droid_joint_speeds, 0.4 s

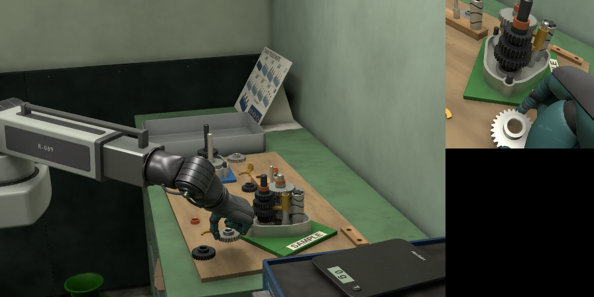R joints 41 85 88 40 -78 -49, 565 -267 63, -9 36 -93, 99 16 -3, 22, tips 14 16 122, 15 74 123, 7 32 70, -8 28 65, -17 31 56. Torso joints 680. Base. Camera 305 -1556 695, 18 93 -31, 98 -20 -4

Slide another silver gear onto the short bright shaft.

[-0.36, 0.09, -0.089, -0.03, 0.07, 0.24, 0.92, 0.002, 0.014, -0.003, 0.003, -0.017, -0.005, 0.000, 0.000, 0.000, 0.000, 0.002, -0.003, 0.000, 0.000, 0.000, 0.000, 0.000, 0.000, 0.000]
